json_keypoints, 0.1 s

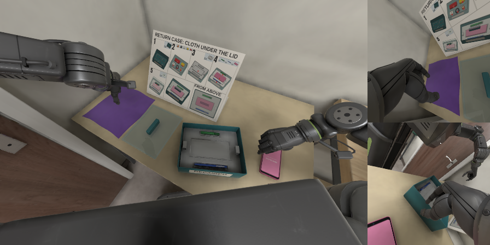R 241 -295 932, 2 19 -98, -4 98 19, 7, tips 13 25 105, 13 53 106, 6 36 62, -8 34 56, -18 33 50. L 467 175 1026, 2 18 -98, -100 -4 -3, 27, tips 12 -12 104, 12 -66 105, 5 -36 62, -9 -34 55, -18 -33 50. Base. Camera 121 -10 1350, 54 -7 -84, -12 -99 0
{"right": {"points": [238.4, -317.7, 1049.4, 241.7, -308.6, 929.0, 240.6, -281.9, 934.1], "thumb": [12.8, 25.1, 104.8], "index": [12.7, 53.4, 105.6], "middle": [5.5, 36.3, 62.3], "ring": [-8.1, 33.7, 55.6], "little": [-17.5, 33.1, 49.8]}, "left": {"points": [464.7, 153.0, 1143.9, 443.8, 173.5, 1025.2, 490.7, 175.5, 1026.6], "thumb": [12.4, -11.9, 104.0], "index": [12.0, -66.4, 105.1], "middle": [5.3, -36.4, 62.0], "ring": [-8.7, -34.1, 55.2], "little": [-18.4, -32.9, 50.0]}, "base": [0.0, 0.0, 0.000]}

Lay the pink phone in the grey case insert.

{"right": {"points": [237.7, -337.8, 1045.8, 238.8, -336.2, 925.1, 243.0, -309.5, 928.6], "thumb": [12.6, 25.1, 104.9], "index": [13.4, 54.0, 105.5], "middle": [5.5, 36.4, 62.4], "ring": [-8.1, 34.2, 54.7], "little": [-17.3, 33.1, 49.9]}, "left": {"points": [464.6, 153.0, 1144.0, 443.9, 173.5, 1025.2, 490.6, 175.5, 1026.6], "thumb": [12.5, -11.8, 104.1], "index": [12.1, -66.6, 105.1], "middle": [5.3, -36.3, 61.5], "ring": [-8.7, -34.1, 55.3], "little": [-17.8, -32.8, 49.4]}, "base": [-0.1, 0.1, 0.000]}
